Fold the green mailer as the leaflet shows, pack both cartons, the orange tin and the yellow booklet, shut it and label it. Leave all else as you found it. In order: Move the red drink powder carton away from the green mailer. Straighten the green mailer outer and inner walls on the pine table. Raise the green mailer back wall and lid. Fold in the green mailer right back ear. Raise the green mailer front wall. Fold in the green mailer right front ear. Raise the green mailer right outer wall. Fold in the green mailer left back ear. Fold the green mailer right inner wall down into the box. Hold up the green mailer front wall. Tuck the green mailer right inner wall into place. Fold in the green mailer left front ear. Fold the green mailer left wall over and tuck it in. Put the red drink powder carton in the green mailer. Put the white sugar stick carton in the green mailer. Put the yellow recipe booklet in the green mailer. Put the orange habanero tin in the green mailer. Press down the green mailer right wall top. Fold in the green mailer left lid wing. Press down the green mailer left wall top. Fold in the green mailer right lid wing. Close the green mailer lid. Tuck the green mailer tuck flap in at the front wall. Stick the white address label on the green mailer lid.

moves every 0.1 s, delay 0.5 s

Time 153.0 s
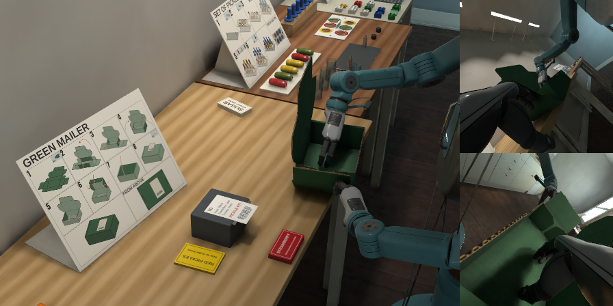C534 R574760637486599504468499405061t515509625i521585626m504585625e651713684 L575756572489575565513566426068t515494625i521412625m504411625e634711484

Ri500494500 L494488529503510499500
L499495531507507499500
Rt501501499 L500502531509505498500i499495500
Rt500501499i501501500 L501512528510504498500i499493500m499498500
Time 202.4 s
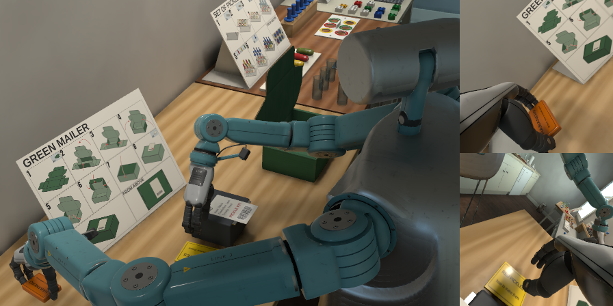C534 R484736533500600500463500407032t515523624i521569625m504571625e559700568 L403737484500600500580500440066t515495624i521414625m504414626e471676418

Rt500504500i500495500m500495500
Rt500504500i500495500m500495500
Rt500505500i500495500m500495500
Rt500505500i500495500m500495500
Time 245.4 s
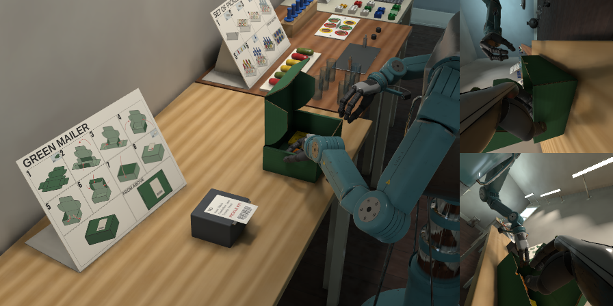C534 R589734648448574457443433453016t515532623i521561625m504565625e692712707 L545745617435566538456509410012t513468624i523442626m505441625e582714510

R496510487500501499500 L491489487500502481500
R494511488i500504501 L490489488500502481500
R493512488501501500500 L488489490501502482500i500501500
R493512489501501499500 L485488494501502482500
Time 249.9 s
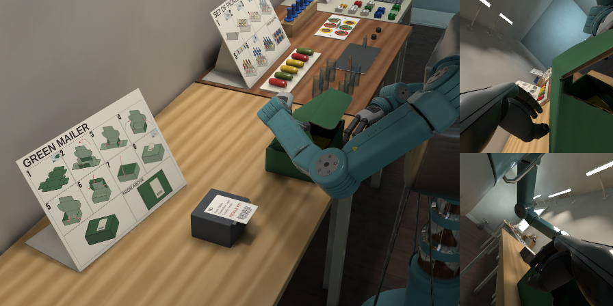C534 R588739620454577456445436447016t515531625i521562626m504562626e686727687 L542733645508588546484547413025t516475625i521435626m504435626e560705537

R475490504500502500500 L500500500
R477491504
R486494502
R495498501
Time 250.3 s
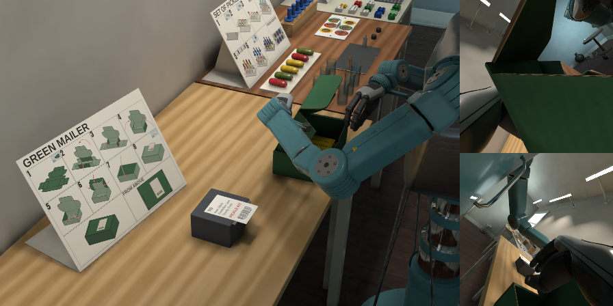C534 R585723621455577454447436445016t515531625i521562626m504562625e677727688 L542733645508588546484547413026t516476626i521435626m504435626e560705537

hold
hold
hold
hold
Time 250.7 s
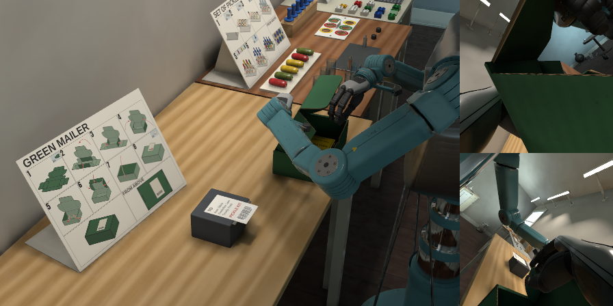C534 R575719622455577454446436446016t515531625i521562626m504562625e666727687 L542733645508588546484547413022t515472625i521435626m504435626e560705537

R501500500
hold
hold
hold
R510488497500495500500
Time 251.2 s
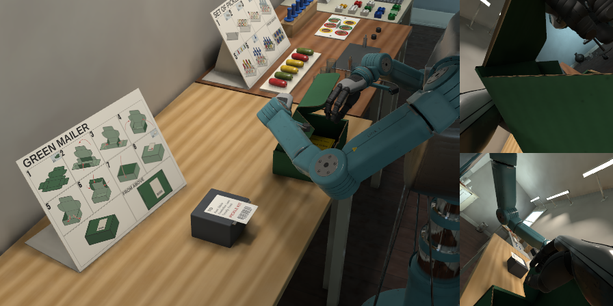C534 R573718623455577454446436446016t515531625i521562626m504562625e665727687 L541733645508588546484547413022t515472625i521435626m504435626e560705537

R519474495500491500500
R515461497500493500500e482493509
R504456502e472492505
R487461507
R473472512
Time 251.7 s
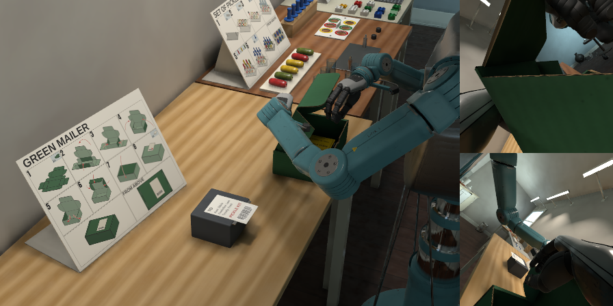C534 R574718623455577454446436446016t515531625i521562626m504562625e665727687 L541733645508588546484547413022t515472625i521435626m504435626e560705537

R462488517
R458500518
R466511514
R480517508
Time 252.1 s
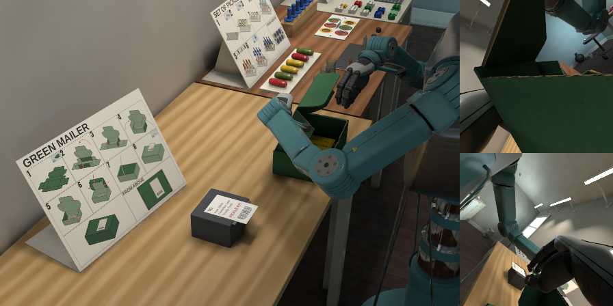C534 R579704622458577451451436441016t515531625i521562626m504562625e658724691 L542733645508588546484547413022t515472625i521435626m504435626e560705537

R497517501 L501497498
R510515497 L502495496
R515514494 L502494495500501500500
R516514494 L502495495
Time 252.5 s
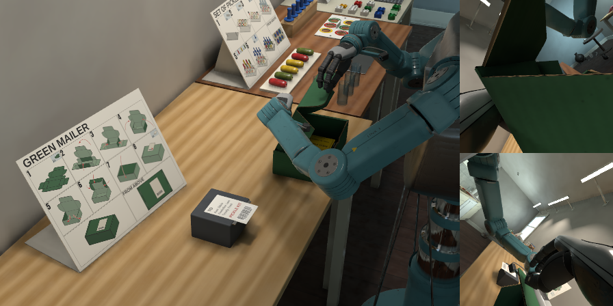C534 R565697628459577451451436441016t515531625i521562626m504562625e645718694 L541733645508588546484547413022t515472625i521435626m504435626e560705537

R515515494t500499500e518509495 L502496495
R513516495e518509494 L504497496500499500500
R513516495 L505500497500498500500
R513516495 L506503498500497500500
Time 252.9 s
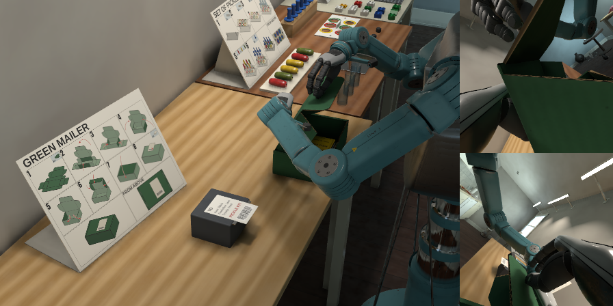C534 R562703629459576450451436441015t515532625i521562626m504562625e647719693 L542732644508588546485547413022t515472625i521435626m504435626e560705536

R512517496t500498500 L507504498500497499500
R511518497 L506504498500497500500
R511519497t500497501 L505505498500497500500
R510518498t500496501 L506504498500497500500
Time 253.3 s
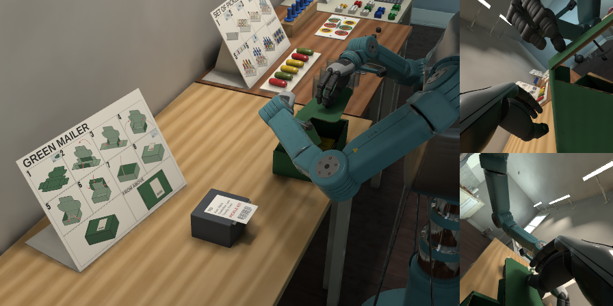C534 R568710627459576451451436442015t515532624i521562626m504562625e655723691 L543730642508588546484547413022t515472625i521435626m504435626e560704534

R506511499t500495501
L501501500500499500500
Rt500495501
Rt499496501
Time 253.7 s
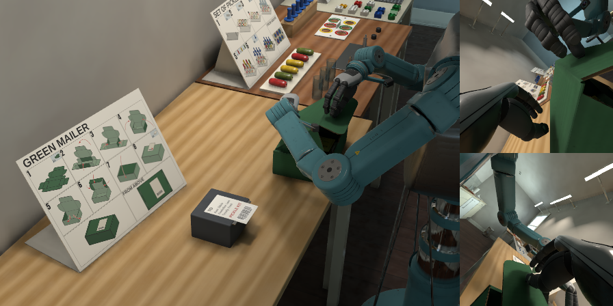C534 R573717625459576451451436441013t515534624i521562626m504562625e662725691 L545732641506588547488547412022t515472625i521435626m504435626e561705531

Rt499496501
hold
L501499500
Rt498497501 L501499499
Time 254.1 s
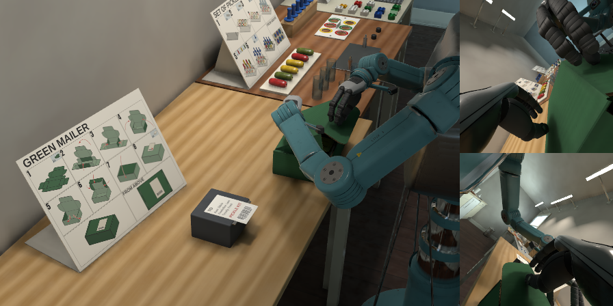C534 R576721624459576451451436441015t516532624i521562626m504562625e667726690 L547733640504588547491547412022t515472625i521435626m504435626e562705529

hold
hold
Rt498497500
hold
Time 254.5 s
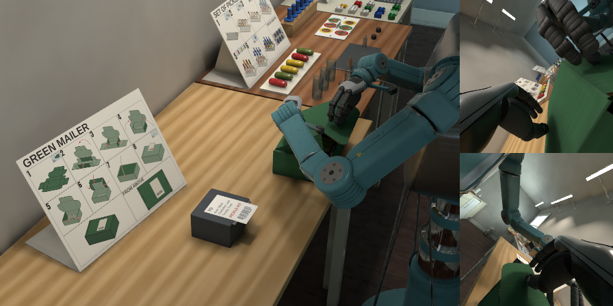C534 R576721624459577451451436441016t516531624i521562626m504562625e667726690 L547733640505588547491547412022t515472625i521435626m504435626e562705529

L501501500
L502502500500499500500
R503499498 L502502499500498500500
R508497495
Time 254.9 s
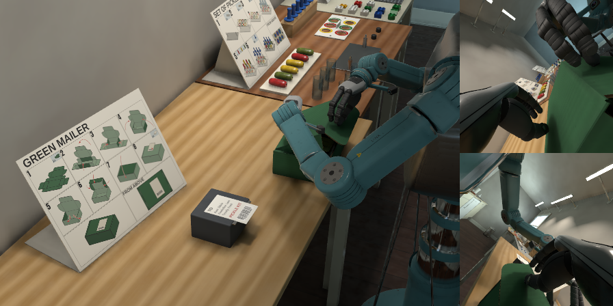C534 R576721624459577451451436441016t516531625i521562626m504562625e667726690 L547733640505588547491547412022t515472625i521435626m504435626e562705529

R513498493 Lt501500500
R514504493t500501500 L501502500
R511507495t501502500 Lt502501500
R506504498t501502500
Rt501502500 Lt503502501
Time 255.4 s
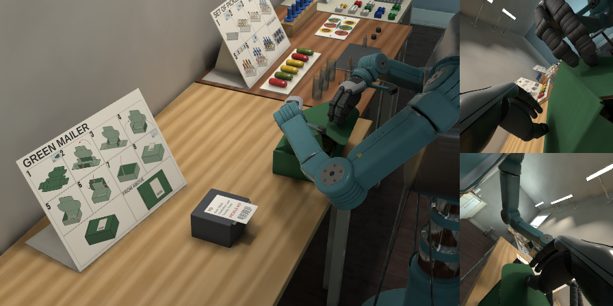C534 R576721624459577451451436441017t515530624i521562626m504562625e667726690 L548733640504588547492547412021t514471625i521435626m504435626e563705528

hold
Lt504503501
hold
R499501500t500499500
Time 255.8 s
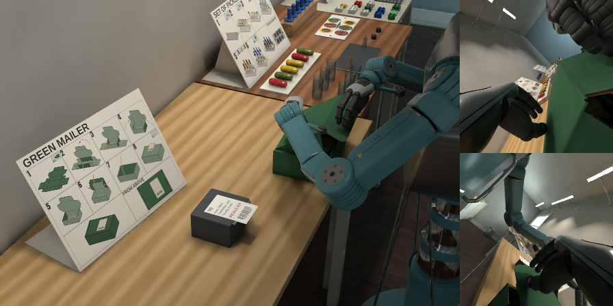C534 R581722622459577451451436441017t514530625i521562626m504562625e671727689 L548733640503588547492547412020t513470624i521435626m504435626e563705528

R499508501 Lt504504501
R499516503499502501500
R501520506499504501500 Lt504504501
R502520507498505501500 L501501500
